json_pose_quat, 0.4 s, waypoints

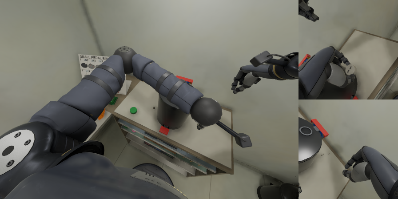R 531 -172 350, -1 0 -100, 96 29 -1, 0, tips 15 38 125, 16 56 125, 7 44 74, -10 40 66, -22 39 59. L 395 -104 225, 0 -1 -100, -90 44 0, 15, tips 15 -26 124, 15 -67 125, 7 -45 63, -10 -42 56, -22 -41 52. Base. Camera 120 31 640, 58 26 -77, 41 -91 0
{"right": {"position": [0.531, -0.172, 0.350], "rotation": [0.003, -0.597, -0.803, 0.002], "gripper": 0.000, "thumb": [0.015, 0.038, 0.125], "index": [0.016, 0.056, 0.125], "middle": [0.007, 0.044, 0.074], "ring": [-0.010, 0.040, 0.066], "little": [-0.022, 0.039, 0.059]}, "left": {"position": [0.395, -0.104, 0.225], "rotation": [0.001, 0.530, -0.848, 0.003], "gripper": 0.015, "thumb": [0.015, -0.026, 0.124], "index": [0.015, -0.067, 0.125], "middle": [0.007, -0.045, 0.063], "ring": [-0.010, -0.042, 0.056], "little": [-0.022, -0.041, 0.052]}, "base": [0.000, 0.000, 0.000]}

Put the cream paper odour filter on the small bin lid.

{"right": {"thumb": [0.015, 0.038, 0.124], "index": [0.017, 0.056, 0.126], "middle": [0.007, 0.044, 0.073], "ring": [-0.010, 0.041, 0.066], "little": [-0.021, 0.039, 0.059]}, "left": {"position": [0.446, -0.065, 0.285], "rotation": [0.005, 0.564, -0.826, 0.002], "gripper": 0.001, "thumb": [0.016, -0.041, 0.120], "index": [0.017, -0.052, 0.121], "ring": [-0.011, -0.042, 0.056], "little": [-0.021, -0.041, 0.052]}}
